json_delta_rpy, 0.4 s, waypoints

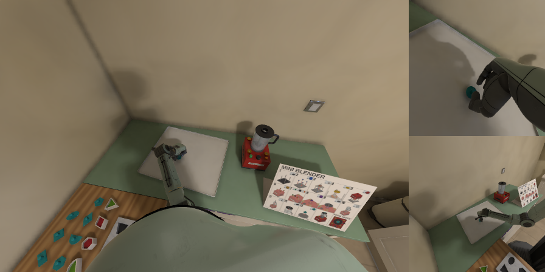R 664 -133 37, 0 0 -100, 53 -85 0, 11, tips 22 35 129, 24 78 131, 8 52 90, -14 48 80. Base. Head -29 49. Camera 98 -37 893, 57 -31 -76, -48 -88 0

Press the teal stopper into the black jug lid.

{"arm": {"position": {"x": 0.0, "y": 0.1, "z": -21.8}, "rotation": {"roll": 0.0, "pitch": -0.1, "yaw": 0.0}, "thumb": {"thumb_x": 0.1, "thumb_y": -0.1, "thumb_z": 0.0}, "index": {"index_x": 0.1, "index_y": 0.2, "index_z": 0.1}, "middle": {"middle_x": 0.0, "middle_y": 0.0, "middle_z": 0.1}, "ring": {"ring_x": 0.0, "ring_y": 0.0, "ring_z": 0.3}}}
